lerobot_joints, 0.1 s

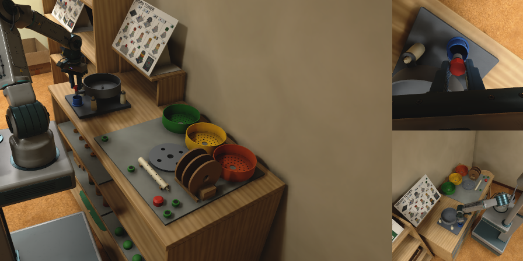R joints -99 39 -54 107 40 53 162, 305 420 120, 0 1 -100, -70 71 0, 25. Torso joints 448. Camera 21 -1099 942, 45 69 -57, 87 -48 11
{"j1.pos": -99.2, "j2.pos": 39.5, "j3.pos": -53.6, "j4.pos": 107.5, "j5.pos": 39.7, "j6.pos": 53.3, "j7.pos": 162.3, "grip.pos": 23, "t1.pos": 447.9}

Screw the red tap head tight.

{"j1.pos": -99.8, "j2.pos": 39.9, "j3.pos": -54.5, "j4.pos": 107.5, "j5.pos": 40.5, "j6.pos": 53.7, "j7.pos": 166.5, "grip.pos": 33, "t1.pos": 447.9}
